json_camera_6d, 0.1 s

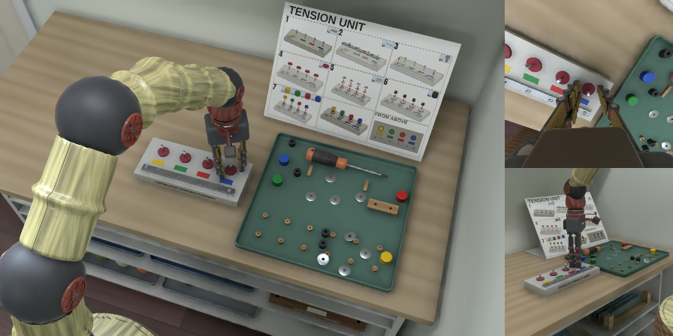R -51 -5 1342, 3 56 83, 99 -15 7, 37. Camera 1153, -3 -56 -83
{"arm": {"position": [-0.051, -0.005, 1.342], "rotation": [-0.164, -0.812, 0.559, 0.986, -0.150, 0.071], "gripper": 0.037}}

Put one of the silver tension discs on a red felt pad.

{"arm": {"position": [-0.053, -0.012, 1.334], "rotation": [-0.165, -0.812, 0.560, 0.986, -0.150, 0.072], "gripper": 0.037}}
